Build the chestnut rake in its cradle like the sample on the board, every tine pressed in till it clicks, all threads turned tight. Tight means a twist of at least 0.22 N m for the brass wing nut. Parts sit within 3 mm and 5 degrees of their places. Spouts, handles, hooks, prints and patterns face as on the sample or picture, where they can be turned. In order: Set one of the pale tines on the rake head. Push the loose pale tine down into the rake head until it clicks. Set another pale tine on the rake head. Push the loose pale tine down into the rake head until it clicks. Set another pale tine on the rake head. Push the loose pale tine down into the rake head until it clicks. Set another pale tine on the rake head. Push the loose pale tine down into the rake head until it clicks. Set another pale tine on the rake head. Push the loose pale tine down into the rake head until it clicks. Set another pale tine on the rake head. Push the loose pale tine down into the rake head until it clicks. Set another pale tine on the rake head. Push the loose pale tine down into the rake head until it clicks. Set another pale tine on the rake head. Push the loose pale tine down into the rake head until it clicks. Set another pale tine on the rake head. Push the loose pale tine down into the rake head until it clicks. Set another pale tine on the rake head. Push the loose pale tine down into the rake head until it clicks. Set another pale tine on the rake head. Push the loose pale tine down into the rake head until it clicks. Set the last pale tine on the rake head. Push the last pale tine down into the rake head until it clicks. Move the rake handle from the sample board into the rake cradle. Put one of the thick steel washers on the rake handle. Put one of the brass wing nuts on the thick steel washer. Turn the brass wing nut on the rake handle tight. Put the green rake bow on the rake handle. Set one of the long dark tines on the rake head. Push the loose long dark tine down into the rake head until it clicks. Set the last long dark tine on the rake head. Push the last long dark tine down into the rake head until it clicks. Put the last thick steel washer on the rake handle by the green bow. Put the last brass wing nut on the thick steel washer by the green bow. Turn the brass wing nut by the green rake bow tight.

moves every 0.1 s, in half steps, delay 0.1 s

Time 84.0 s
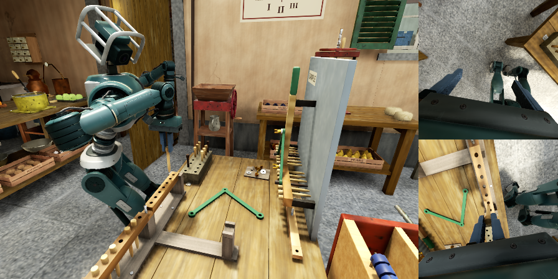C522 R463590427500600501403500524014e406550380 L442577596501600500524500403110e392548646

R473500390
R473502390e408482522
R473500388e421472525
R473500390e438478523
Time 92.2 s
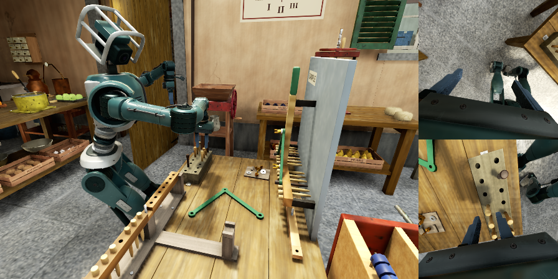C522 R494615502500600500403500524034e483557427 L442577596501600500524500403110e392548646

R502534499
R500544500
R501540502
R501526502
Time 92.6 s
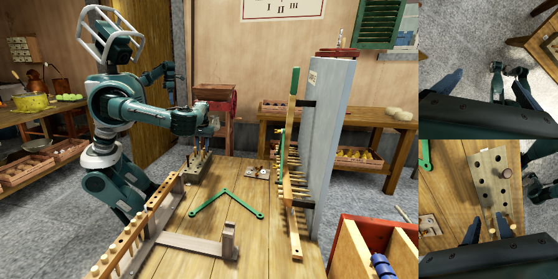C522 R494623502500600500403500524034e482561428 L442577596501600500524500403110e392548646

hold
hold
R500498500500500500466
hold
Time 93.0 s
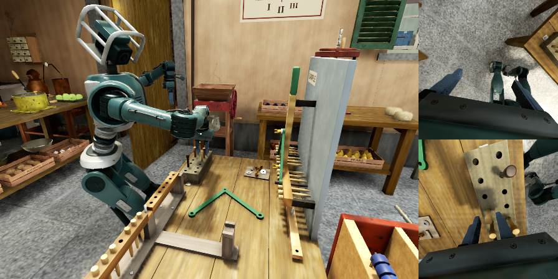C522 R494624502500600500403500524034e482562428 L442577596501600500524500403110e392548646

hold
hold
hold
hold
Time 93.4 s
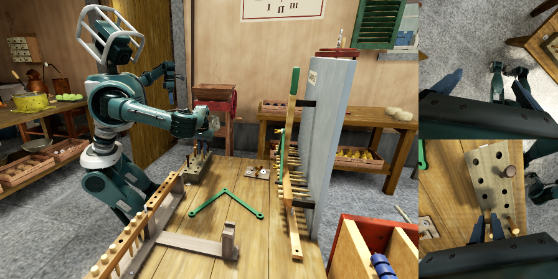C522 R494624502500600500403500524014e482562428 L442577596501600500524500403110e392548646

R500496500
R500476500
R500448500
R500418500
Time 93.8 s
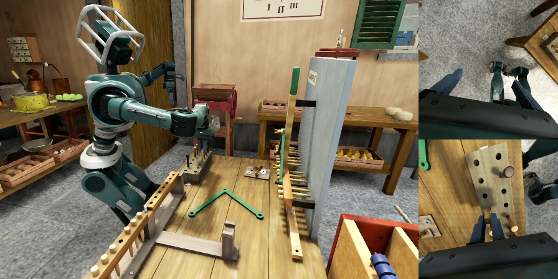C522 R494619502500600501403500524014e483559428 L442577596501600500524500403110e392548646

R499398498
R494394488
R487400471
R480422443e474460448
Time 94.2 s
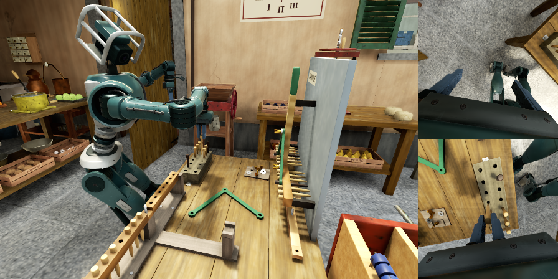C522 R492595498500600501403500524014e482550425 L442577596501600500524500403110e392548646

R471446421
R465472404
R462492398
R463500396
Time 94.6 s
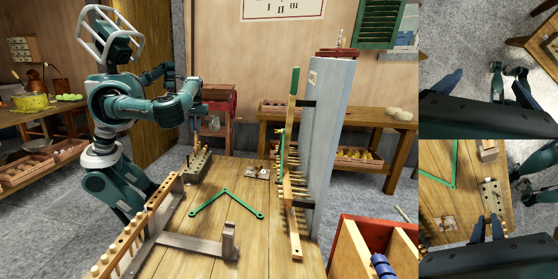C522 R486589480501600501403500524014e470547407 L442577596501600500524500403110e392547646

R461502396
R461502396
R461502396
R463500396
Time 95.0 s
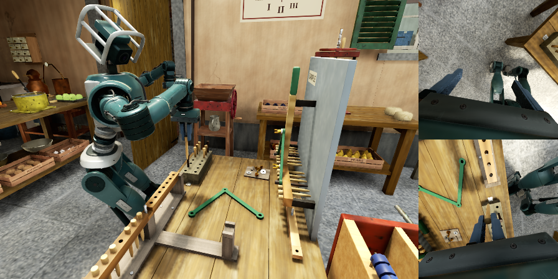C522 R478590458500600501403500524014e448549389 L442577596501600500524500403110e392547646

R463500396
R461500396
R461500396e372510473
R461500396e373514488
